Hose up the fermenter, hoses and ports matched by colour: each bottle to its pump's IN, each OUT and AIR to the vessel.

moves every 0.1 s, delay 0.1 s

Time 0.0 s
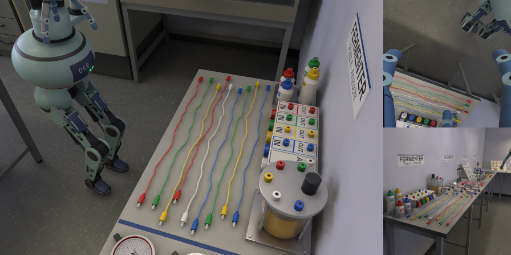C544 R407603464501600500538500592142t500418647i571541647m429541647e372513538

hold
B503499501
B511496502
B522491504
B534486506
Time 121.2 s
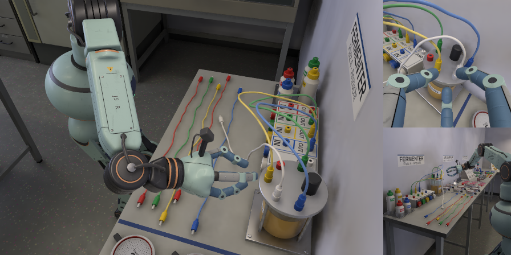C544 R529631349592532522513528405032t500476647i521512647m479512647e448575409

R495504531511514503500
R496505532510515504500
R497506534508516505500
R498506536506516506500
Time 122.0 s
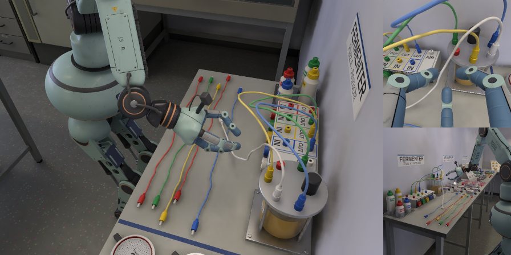C544 R525636378589544487465546418032t500476647i521512647m480512647e451542433

R501509547501513514500
R501509547501512516500
R502510547501510516500
R503511548502509517500
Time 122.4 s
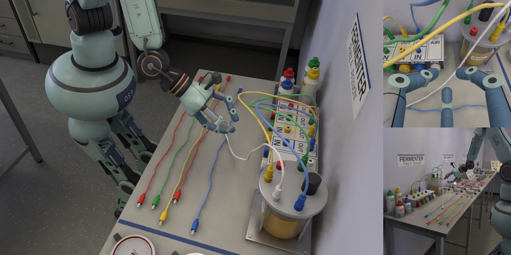C544 R525641398574561471441537428032t500476647i521512647m480512647e453530452

R503511548504508517500
R502511547505507517500
R502513544507506516500
R502513540510506515500
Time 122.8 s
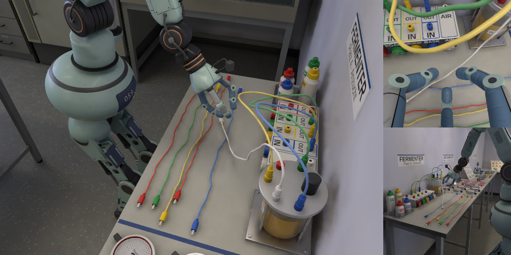C544 R525646419553579469426525438032t500476647i521512647m480512647e455525467

R502513536511506514500
R502514534512506513500
R502515532514506513500
R502514528515506511500
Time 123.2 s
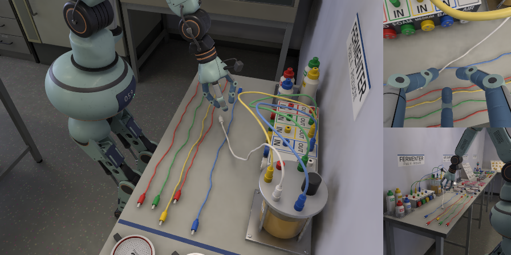C544 R525652434534592479416519448032t500476647i521512647m480512647e458525472

R501514524516506510500
R500515520516507509500
R500515518516507508500
R500516515516507507500
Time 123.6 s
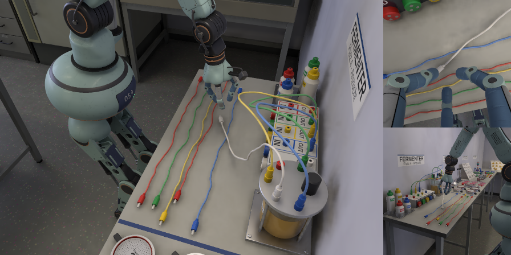C544 R525659445518598499409517461032t500476647i521512647m480512647e464529470

R499517512516507507500
R499518509515507506500
R499518506514506505500
R500517503513506504500
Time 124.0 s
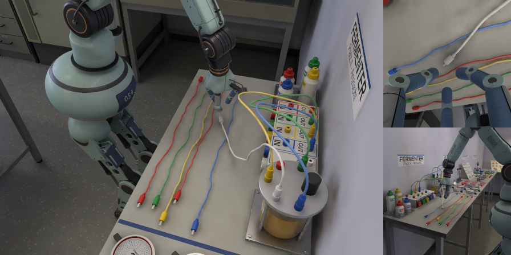C544 R525666451510597520405515474032t500476647i521512647m480512647e471536465

R500516501509505502500
R499516500
R499512500
R500505500500500500500
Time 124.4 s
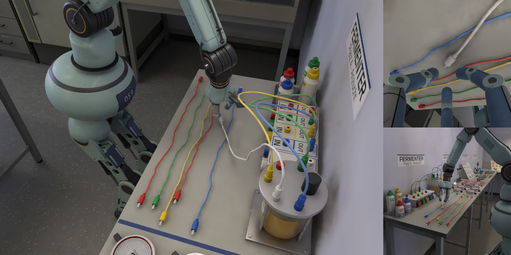C544 R525673452509595530403515481032t500476647i521512647m480512647e476542459

R500500500
hold
hold
R500504500
R500509500
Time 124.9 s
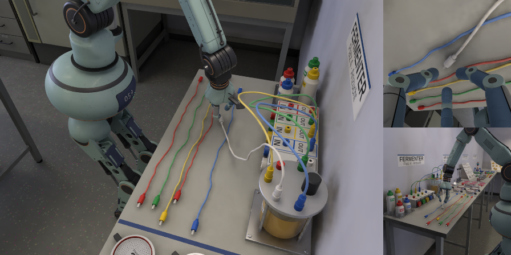C544 R525673452509595530403515481032t500476647i521512647m480512647e477543459

R501515499500501501500
R501519499
R501518499500501500500
R500513500
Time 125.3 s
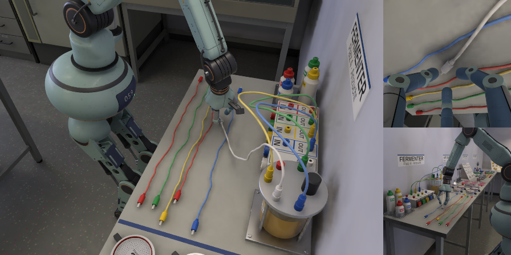C544 R525679452508595530403514482032t500476647i521512647m480512647e480547457

R500508500
hold
hold
R500501500t500501500i498499500m501499500
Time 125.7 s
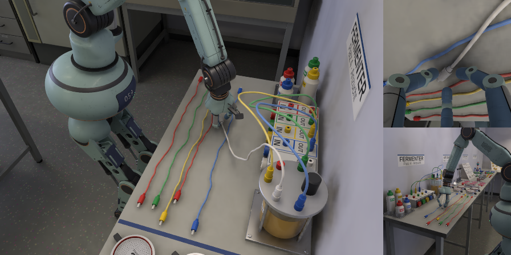C544 R525683452509595530403514482032t500476647i521512647m480512647e482550456

R500507500t500505500i495497500m505498500
R500514500t500505500
R500515500t500505500i495497500m505497500
R499514501t500505500i499499502m505497500
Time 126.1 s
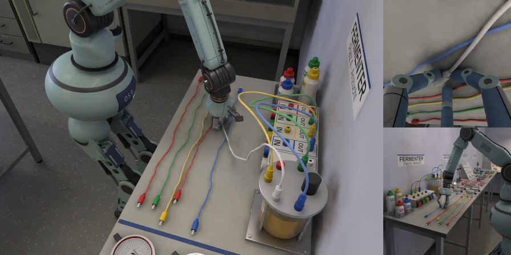C544 R525686451509595530403514482019t500481647i511507644m483510647e483551455

R499511502t500500499i507504504m505497500
hold
Rm505498500
Rm505498500
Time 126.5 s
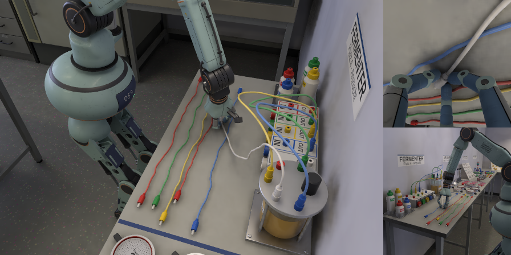C544 R525687451509595530403515482015t500479647i509504642m485507646e483552455

Rt500500501
Rm503500500
Rt500505498i500502501m508497497
R501511501t500511495i493498497m515493492
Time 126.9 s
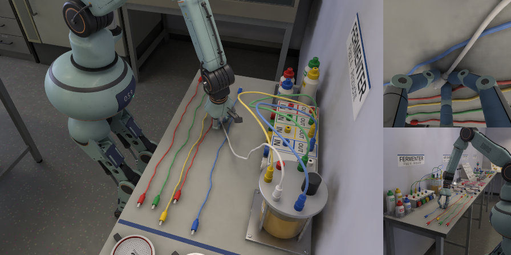C544 R525687451509595531403515482015t500480647i510504642m486507647e483552455

Rt500515493i488494494m520490488
Rm517492490
R499508500t500516492i488492492m518490488
R499501500t500525486i478486482m526484479
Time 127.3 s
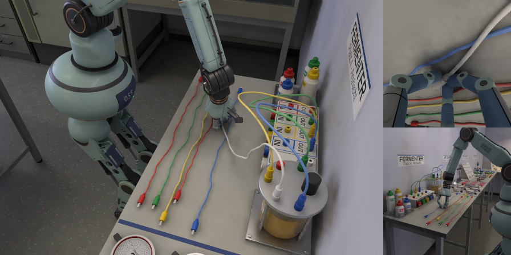C544 R525687452510595531403516482007t500481645i506505642m493505643e484553455

R499492500t500528483i476485478m528483474
R500477501i475485478
R501466500498499499500t500523487i480487484m522485481
R506465498494496496500t500519490i484489488m519487485
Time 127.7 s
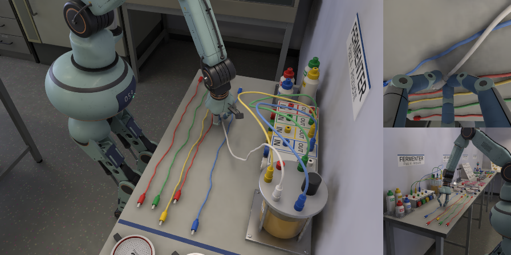C544 R525681452509595530403515482006t500483645i505505641m494505643e481549456

R512469495490493493500
R518474492487492491500
R523478488487492490500
R526482485487492490500
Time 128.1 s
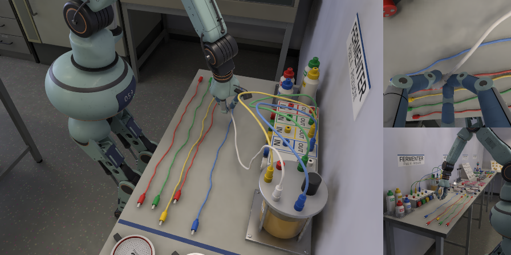C544 R531668449518597516407522470006t500482645i506505642m494505643e475539463

R528483482486493489500
R529485481486493490500
R530486479486493490500
R530488478485494490500
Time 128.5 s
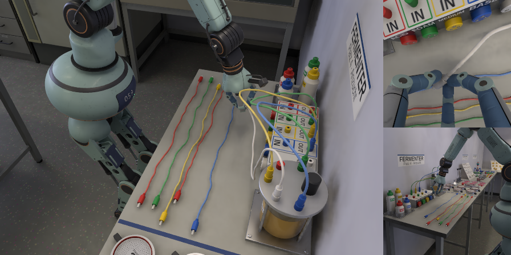C544 R544661440531595499415528455006t500482645i506505642m494505643e473536466

R529488477485494490500t500521488i482488486m521486483
R528489477485494490500t500524486i479486482m524484479
R526490476485494490500t500527484i476485479m526483476
R524491476485494490500t500528483i475484477m528482474
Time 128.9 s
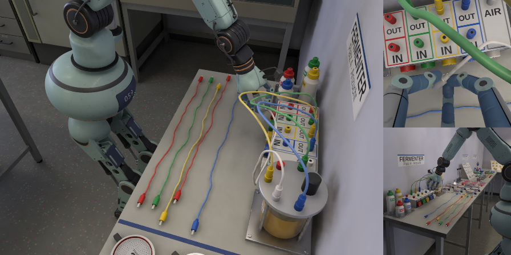C544 R557655429546587483424528441006t500482645i505505642m494505643e474538466

R521492475485494491500
R519492475484494491500t500525485i478485481m525483478
R516493475484494491500t500528483i475484478m528482474
R513494475484494492500
